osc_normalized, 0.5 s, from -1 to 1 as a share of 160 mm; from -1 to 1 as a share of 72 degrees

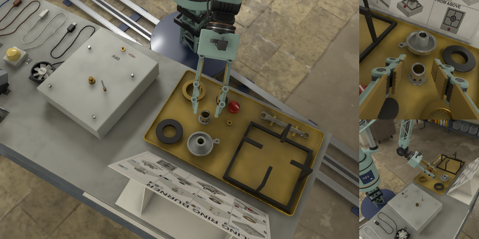R 562 460 847, 69 38 -62, 49 -87 0, 54. Camera 1026 701 1833, -34 -26 -90, -64 77 2

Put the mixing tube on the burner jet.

[0.049, 0.023, -0.149, 0.000, 0.000, 0.000, 0.39]
